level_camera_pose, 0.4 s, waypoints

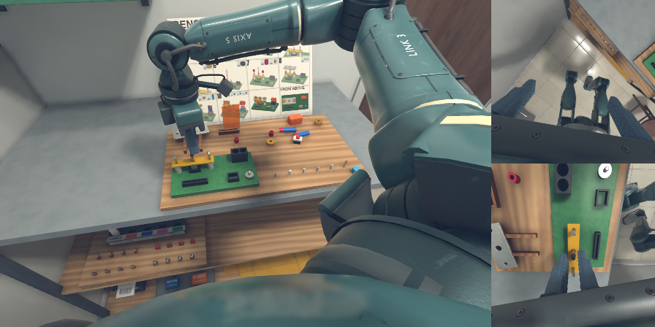R -120 335 382, 0 100 0, 41 0 -91, 16. L -360 102 68, 0 100 0, 76 0 65, 110. Base. Head -40 46. Camera 442, 0 72 70, 100 0 0
R470584346500600500541500409016 L410526267500600500576500565110 B500500500 E500500

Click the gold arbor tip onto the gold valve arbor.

R508581348500600500537500407016
